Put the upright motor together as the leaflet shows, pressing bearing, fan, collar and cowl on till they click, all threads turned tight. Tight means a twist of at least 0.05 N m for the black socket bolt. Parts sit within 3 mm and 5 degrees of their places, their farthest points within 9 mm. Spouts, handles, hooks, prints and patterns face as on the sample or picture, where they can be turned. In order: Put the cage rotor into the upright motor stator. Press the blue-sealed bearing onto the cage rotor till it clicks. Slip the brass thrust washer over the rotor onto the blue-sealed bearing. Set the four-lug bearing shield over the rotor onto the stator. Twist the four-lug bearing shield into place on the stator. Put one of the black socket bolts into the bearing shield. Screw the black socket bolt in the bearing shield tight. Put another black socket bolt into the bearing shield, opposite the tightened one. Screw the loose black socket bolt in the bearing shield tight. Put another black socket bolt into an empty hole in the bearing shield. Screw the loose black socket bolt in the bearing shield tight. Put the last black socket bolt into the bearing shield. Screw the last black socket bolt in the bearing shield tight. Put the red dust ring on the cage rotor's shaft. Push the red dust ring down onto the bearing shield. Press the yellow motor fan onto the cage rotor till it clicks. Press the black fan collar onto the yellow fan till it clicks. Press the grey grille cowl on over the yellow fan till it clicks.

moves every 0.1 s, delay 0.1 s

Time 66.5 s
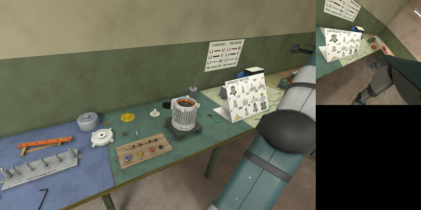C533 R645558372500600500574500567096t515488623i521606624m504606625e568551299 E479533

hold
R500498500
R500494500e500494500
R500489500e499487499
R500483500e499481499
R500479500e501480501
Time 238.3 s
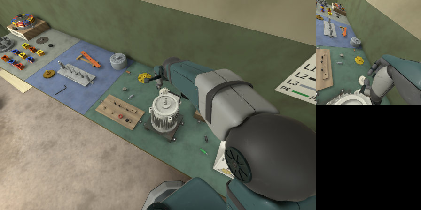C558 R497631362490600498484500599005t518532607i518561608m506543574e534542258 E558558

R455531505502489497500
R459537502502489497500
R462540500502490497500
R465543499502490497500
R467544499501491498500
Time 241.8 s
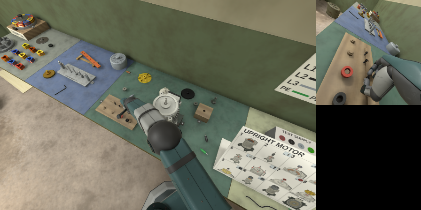C558 R450698364500600500448501585003t518533607i518561608m506543574e505594280 E558558

Rt500497499i500499499
Rt500499498i500497498
Rt500503497i500496497m500500497
Rt501506497i501495497
Rm500500497
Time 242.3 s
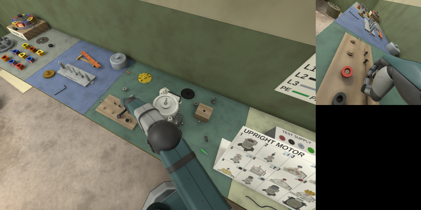C558 R450698364500600500448500585000t518535605i519556607m506543573e505594280 E558558

Rt501505499i501495498m500500497
Rm500500497
Ri501494498m500500497
Rt500505498i501494497m500500497
Rm500500497
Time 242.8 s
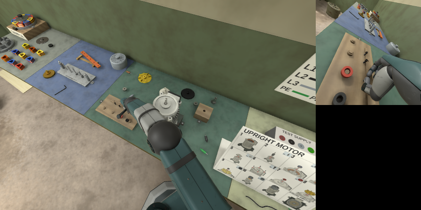C558 R450698364500600500448500585000t518536606i519555608m506543568e505594280 E558558

Rt500503499i501497498m500500499
Rt500500499i501500500m500500502
Rt500498500i500502500
Rt500496501i499504500
Rt500497501
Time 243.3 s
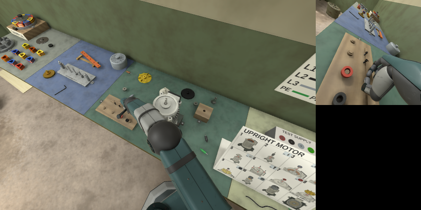C558 R450698364500600500448501585000t518536605i520556608m506543568e505594280 E558558

Rt500499500i499504500m500500502
Rm500500504
Rm500500505
Rm500500502
Rt499499501m500500502
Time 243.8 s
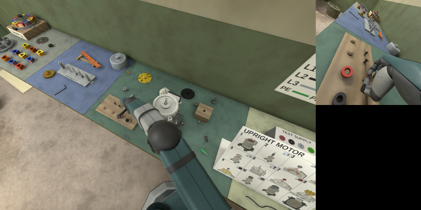C558 R450698364500600500448500585003t518534606i518561608m506543572e505594280 E558558

R501500500m500500502
hold
R501499501
hold
hold
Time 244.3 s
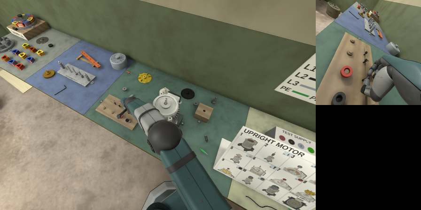C558 R451698365500600500448500586004t517533607i518561608m506543574e505594280 E558558

hold
Rt500505500i500495500
hold
Ri500495500
Rt500500499i500497500
Ri501497498m500500499
Rt501501498i501497497m500500497
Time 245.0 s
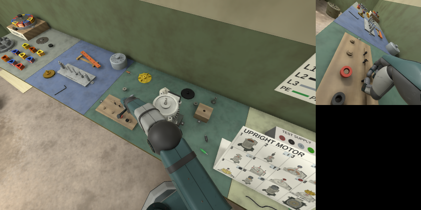C558 R451698365500600500448500586000t517536607i518557609m506543574e505594281 E558558

hold
Rt500503499i500497499m500500497
Rm500500497
Ri500499501
Ri500499501m500501498
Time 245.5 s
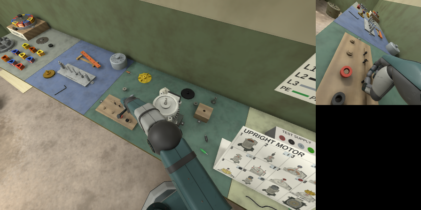C558 R451698365500600500448500586000t518538605i519553606m506543570e505594281 E558558

Rt500501500m500500499
Rt500499500i500500499m500500501
Rt500497500i500503499
Rt500495502i499504500
Rt500496501
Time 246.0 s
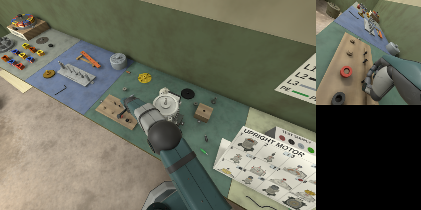C558 R451698365500600500448501586000t517536605i519554606m507544569e506594280 E558558

Rt500499500i499504501m500500502
Ri499504501
Rt500499500m500500502
Rt500499501m500500502
Rm500500502
Rm500500502
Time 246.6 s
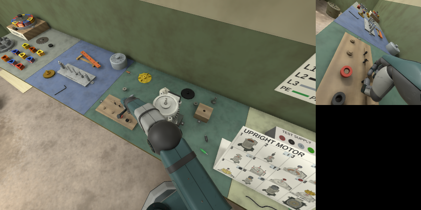C558 R451698365500600500448500586003t517533606i518560607m507543573e506594280 E558558

R500500499
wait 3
Rt500505500i500496501
hold
Ri500495500
Rt500498500i500499500
Rt501499498i501497498
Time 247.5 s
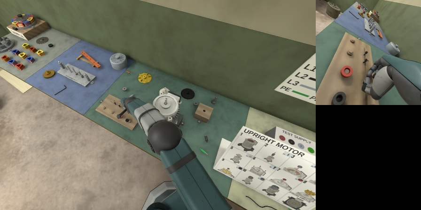C558 R451698364500600500448500586000t517537607i518557608m507543574e505594280 E558558

Rt501503497i501495497m500500497
Rt500503500i501495500m499500500
Rt500503501i500497501
Rt500500501i500501500
Rt500501499i500499498m500500498
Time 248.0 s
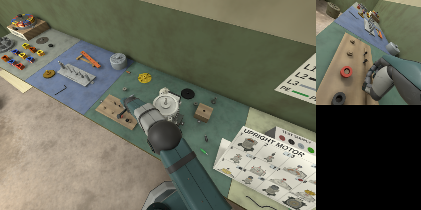C558 R450698365500600500448500586000t518538606i519553608m506543573e505594281 E558558

Rm501500497
Rt501504498i501496498
Rm500500497
Rt501505498i501495498m500500497
Rm500500497
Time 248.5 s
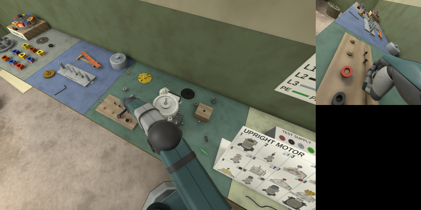C558 R450698364500600500448500586000t518538605i520553607m507543570e505594280 E558558

R500499500t501506498i500495498m500500497
R500497500m500500497
R500495500
R500493499i501495498m500501497
R500489499t501505498i501495498
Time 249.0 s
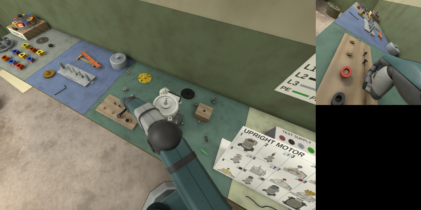C558 R451697364500600500448501586000t518540605i519551607m507543565e506593280 E558558

R501484499
R501488499t501506497i501495497m500501499
hold
hold
R500500500t500505498i500496498m500500499
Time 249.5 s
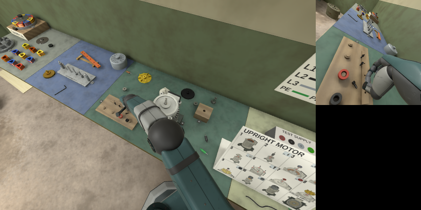C558 R451692364500600500448500586000t518540606i520551607m507545563e506589280 E558558

Rt500501500i500499500
Ri500499500m500499502
Rt500501499i500500499m500499504
Rm500499504
hold
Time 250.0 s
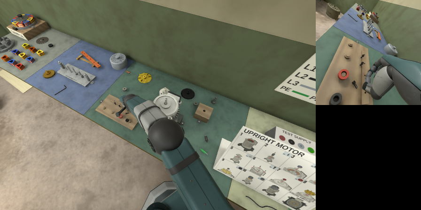C558 R451692364500600500448500586000t517540606i519551608m507544564e506589279 E558558

R501500494500502501500t500500499i501500500m500500502
R503500486499504503500t500496500i499505500m500499503
R504502484498505504500t500493501i499509501m500498504
R503506487498505504500t500493501i498509501m500500506
R502507492498504503500m500502504
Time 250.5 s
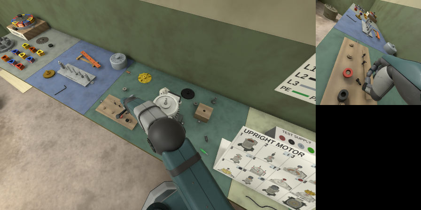C558 R452692360497600498452500588000t517537606i519557607m507543569e506585278 E558558

Rm500501503
hold
hold
hold
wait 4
R497504501500501501500
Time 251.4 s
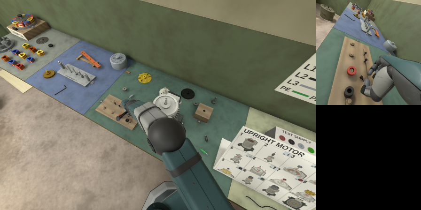C558 R452694358494600497455500590005t517532606i518562608m507543574e506584278 E558558

R493509502499502502500
R493512502499503503500
R495512501499504503500
R497511501499504503500
R499511500499504503500
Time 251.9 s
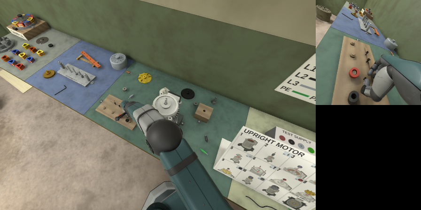C558 R449699358490599495460500592005t517532606i518562608m507543574e505589279 E558558

R500507500
R501503500
hold
hold
Rt500505500i500496500
hold
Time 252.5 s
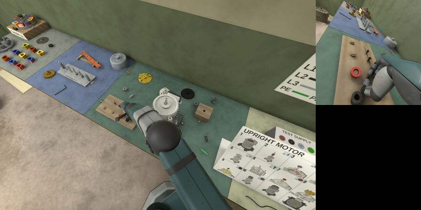C558 R449701359487599496462499593005t517532606i518561608m507543574e505591280 E558558

Ri500496500
Rt501500500i500496500
Rt500498499i500499499
Rt501501498i501497498m500500498
Rt500500499i500500499m500500497
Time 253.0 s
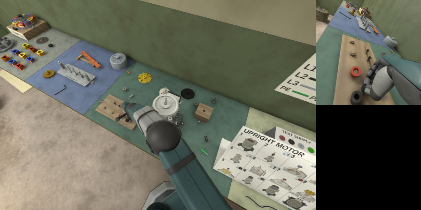C558 R449702359488599495463500593000t518535606i519557608m507543574e505592279 E558558

Rt500502500i500499500m500500497
Rm500500497
hold
Ri500498499m500500498
hold
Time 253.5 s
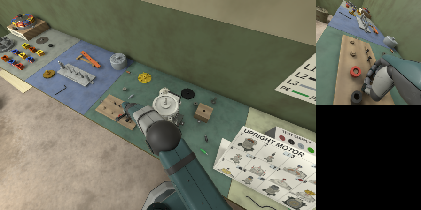C558 R449702359488599495463500593000t518536606i519556608m507543569e505592279 E558558

hold
hold
hold
hold
hold
R500499500
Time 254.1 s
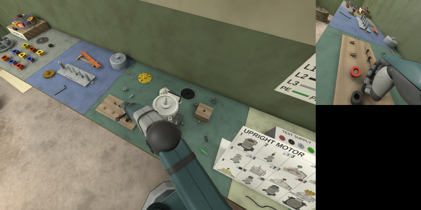C558 R449702359488599495463500593000t518536606i519556607m507543568e505592279 E558558

R500498500
R500497500
R500497499
R501497499500502502500
R501497499500505505500
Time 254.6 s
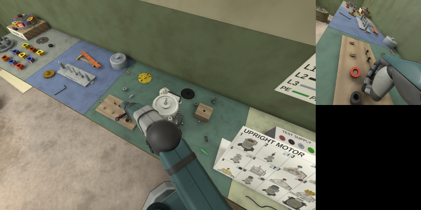C558 R449701358487599495463500593000t518536606i519556607m507543568e505591279 E558558

R502497500501509508500
R502497500501511511500
R502496499501512513500
R502495499501512514500
R502494499501512514500
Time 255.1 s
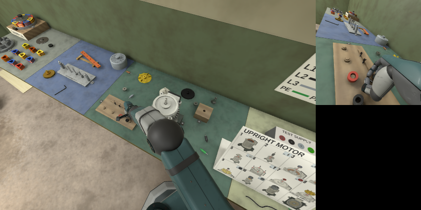C558 R449699358469595501481493598000t518536606i519556607m507543568e506588279 E558558

R503493499501512514500
R503491500501511515500
R504490501501511515500
R506491502500511515500
R508491504500511515500
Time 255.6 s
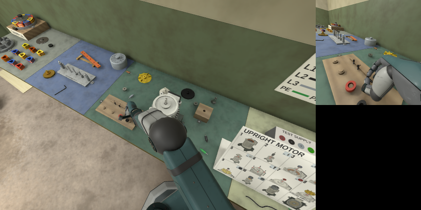C558 R450694359446583511505490599000t518536606i519556607m507543568e507585279 E558558

R509491507500511515500
R510493508500511516500
R510496507500510516500
R510499506501510516500
R508503505501509516500
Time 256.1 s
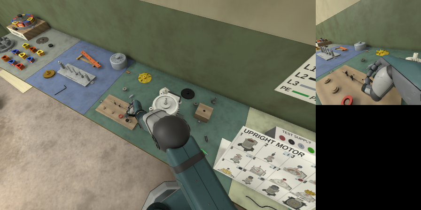C558 R454689363427565524526494596000t518536606i519556607m507543568e509585280 E558558

R506507503500508516500
R503508502500505510500
R501507501500502504500
R501505500
R501503500
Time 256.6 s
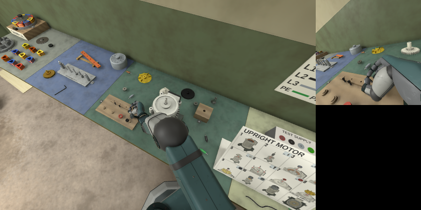C558 R456692365419550531536500593000t518536606i519556607m507543568e510592282 E558558

R500502500
R500501500
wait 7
R500500500
R500501500
R500503501
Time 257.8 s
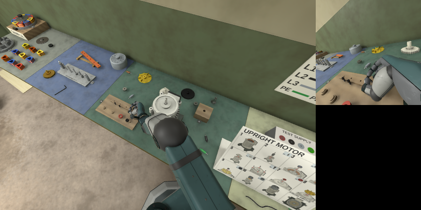C558 R456693365419550531536500593000t518536606i519556607m507543568e510593283 E558558

hold
R501503500
R501503500
R501503500
R500503501
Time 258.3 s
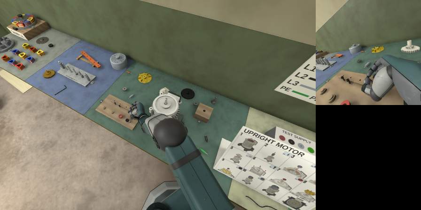C558 R456694365419550531536500593000t518536606i519556607m507543568e510594283 E558558

Rt500502498i500499500
hold
hold
hold
hold
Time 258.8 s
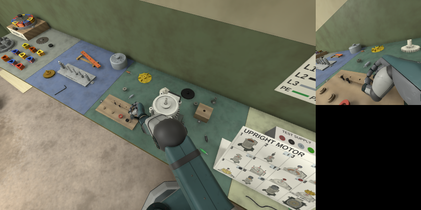C558 R455695365419550531536500593000t517536605i519556608m507543568e510595283 E558558

hold
hold
hold
hold
R501500500
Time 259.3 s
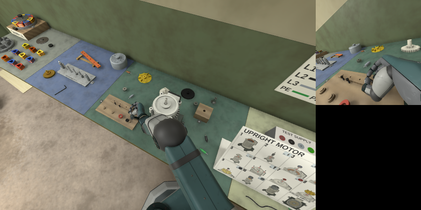C558 R455695365419550531536500593000t517536605i519556608m507543568e510595283 E558558

R501501500
R501502500
R501503500t500501500i500498499
hold
R500502500
R500502500
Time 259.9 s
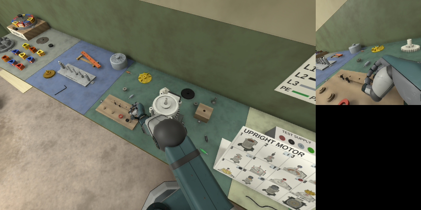C558 R456696365419550531536500593000t517536605i519556608m507543568e510596283 E558558

hold
hold
R501500500
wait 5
R502500500
hold
R504500499
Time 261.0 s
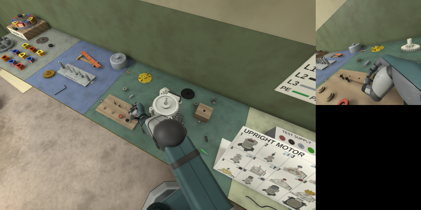C558 R456696365419550531536500593000t517536606i519556608m507543568e510596283 E558558

hold
R505500499
R505500499
R506501499
R507501499500501501500
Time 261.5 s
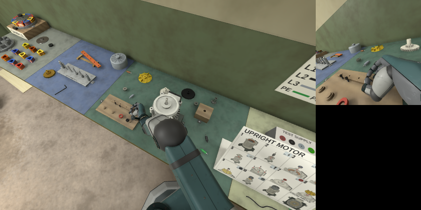C558 R457696364419550531536500593000t517536606i519556608m507543568e510595283 E558558

R507502499
R507503499
R507503500
R507503500
hold
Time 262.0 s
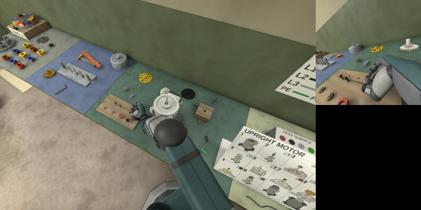C558 R457696365419550532536499593000t517536606i519556608m507543568e511596284 E558558

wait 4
R507503500
hold
R507503500
hold
hold
R503501500499500500500
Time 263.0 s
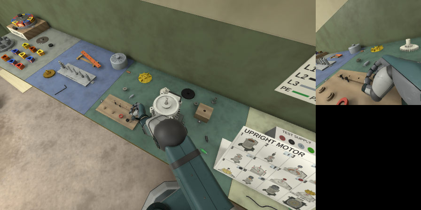C558 R457696365419549532536499593000t517536606i519556608m507543568e511596283 E558558

R500499500
hold
R501497502500500500500
R501498502
R501498501
